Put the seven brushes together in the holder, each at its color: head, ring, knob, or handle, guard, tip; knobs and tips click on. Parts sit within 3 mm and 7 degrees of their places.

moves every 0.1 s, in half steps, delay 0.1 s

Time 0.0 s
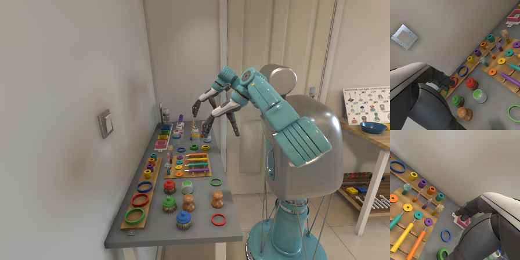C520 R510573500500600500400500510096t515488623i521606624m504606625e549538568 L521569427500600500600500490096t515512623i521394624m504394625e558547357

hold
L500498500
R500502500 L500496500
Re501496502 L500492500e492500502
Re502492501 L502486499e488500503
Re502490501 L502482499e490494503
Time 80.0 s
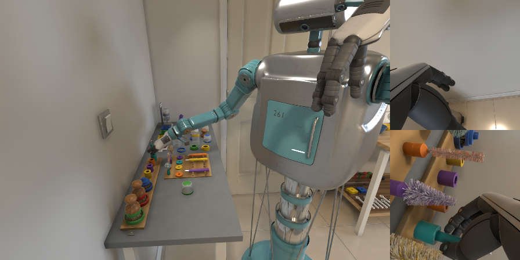C520 R435619495434561543445499417015t516529625i524559626m507559626e543575525 L554514327500600500582500557096t515512623i521394624m504394625e622505302

Rt499496500
Rt499499500
hold
R505490496t500498500i500503500m500504500
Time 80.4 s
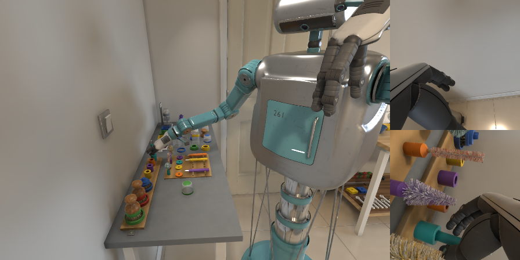C520 R435619495434561544445499417027t515525625i524567626m507567626e543575525 L554514327500600500582500557096t515512623i521394624m504394625e622505302

R514470492t500495500i500506500m500506500
R527448486499500498500
R540426480498498494500t500496500
R546432485496496487500
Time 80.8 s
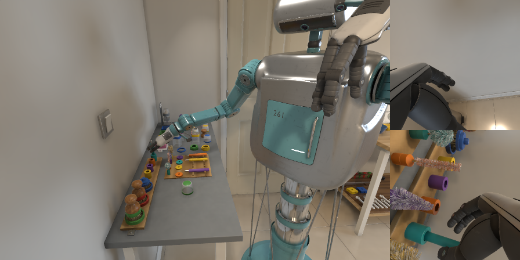C520 R440611492434562543445499417036t515521625i524573626m507573626e545573527 L554514327500600500582500557096t515512623i521394624m504394625e622505302

R546460495493492475500
R543488504491490467500
R538504510490488463500
R536508510490488463500
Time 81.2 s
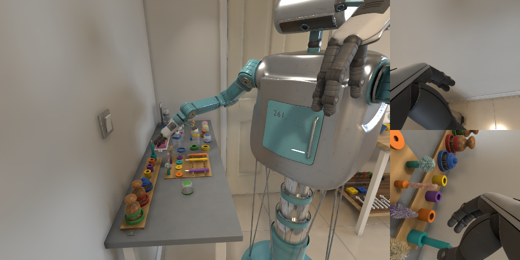C520 R450604491445575536450505413038t515520625i524574626m507573626e544561537 L554514327500600500582500557096t515512623i521394624m504394625e622505302

R534510511490488465500
R534512511490490465500e490456517
R534512511490490463500e493482506
R534512511488488464500e494492502
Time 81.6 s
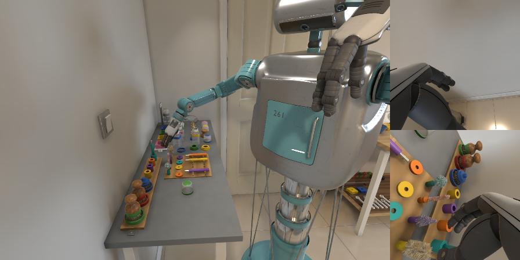C520 R458607493463589526460510409038t515520625i524574626m507573626e541548543 L554514327500600500582500557096t515512623i521394624m504394625e622505302

R534512511488488466500e494496500
R536514510490490465500e493504496
R534514511490490463500e488508493
R534514509490488463500
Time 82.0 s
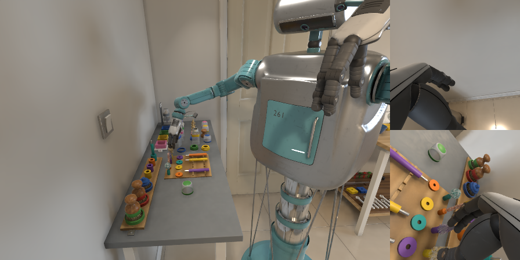C520 R466610495485598517471512405038t515520625i524574626m507573626e540548543 L554514327500600500582500557096t515512623i521394624m504394625e622505302

R534514509490488465500
R534514511490490465500
R534514511490490465500
R534514509490488465500
